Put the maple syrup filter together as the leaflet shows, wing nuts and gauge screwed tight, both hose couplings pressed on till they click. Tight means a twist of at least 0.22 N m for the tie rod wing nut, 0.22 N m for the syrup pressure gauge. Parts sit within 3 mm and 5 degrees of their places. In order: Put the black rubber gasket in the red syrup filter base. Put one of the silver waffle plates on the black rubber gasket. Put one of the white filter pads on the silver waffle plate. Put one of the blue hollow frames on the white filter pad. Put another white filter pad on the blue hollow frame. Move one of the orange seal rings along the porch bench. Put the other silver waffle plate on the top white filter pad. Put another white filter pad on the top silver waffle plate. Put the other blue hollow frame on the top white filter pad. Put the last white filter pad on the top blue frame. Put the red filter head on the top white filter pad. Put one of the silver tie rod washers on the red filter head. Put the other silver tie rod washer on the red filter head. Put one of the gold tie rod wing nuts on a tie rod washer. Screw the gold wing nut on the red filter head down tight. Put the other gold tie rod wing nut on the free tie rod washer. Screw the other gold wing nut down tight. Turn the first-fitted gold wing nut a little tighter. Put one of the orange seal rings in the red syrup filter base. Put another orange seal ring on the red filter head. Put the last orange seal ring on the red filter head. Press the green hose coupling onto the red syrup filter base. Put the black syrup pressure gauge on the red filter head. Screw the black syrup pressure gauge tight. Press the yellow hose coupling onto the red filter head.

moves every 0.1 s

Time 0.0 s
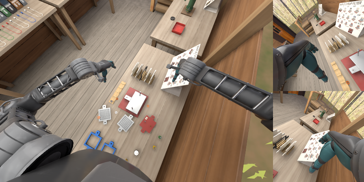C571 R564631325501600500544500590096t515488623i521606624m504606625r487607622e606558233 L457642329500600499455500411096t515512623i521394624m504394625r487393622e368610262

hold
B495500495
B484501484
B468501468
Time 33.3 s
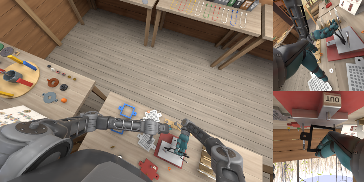C571 R568693206434446448512560421000t513539625i521551626m504548625r488548622e593622213 L545697241500600500400500505096t515512623i521394624m504394625r487393622e431646254

Rt504513496m501498499
Rt504514495i499492497
hold
hold
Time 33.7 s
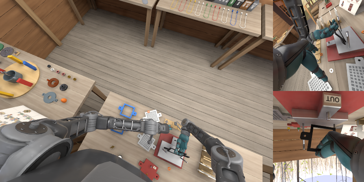C571 R568693206434446448512560421000t514541624i521551626m505548625r488548622e592622213 L545697241500600500400500505096t515512623i521394624m504394625r487393622e431646254

R500495500e505494502
R500491500e510489501
R501489500
R500490500
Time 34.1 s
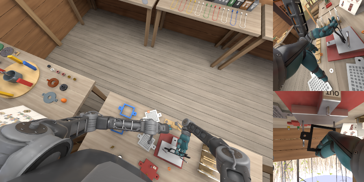C571 R568689206434446448512560421000t514541624i521551626m505548625r488548622e596619213 L545697241500600500400500505096t515512623i521394624m504394625r487393622e431646254

R500494500
R500497500
R500499500
hold
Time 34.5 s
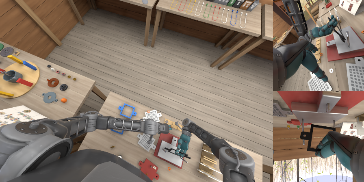C571 R568688206434446448512560421000t514541624i521551626m505548625r488548622e598617213 L545697241500600500400500505096t515512623i521394624m504394625r487393622e431646254

hold
hold
R500499501506498498500
R500498502513496496500
R501497503517495495500t503513495m500498498
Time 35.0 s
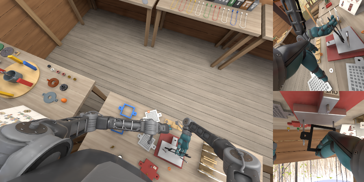C571 R568688207434452442516567427000t514541624i521551626m505548625r488548622e601613212 L545697241500600500400500505096t515512623i521394624m504394625r487393622e431646254

R501497502517494495500
R500497502517494495500i499491497
R501497502518494495500t503512496i499492497m500498499e518474494
R501496502518494495500t503508498i499494498m500499500
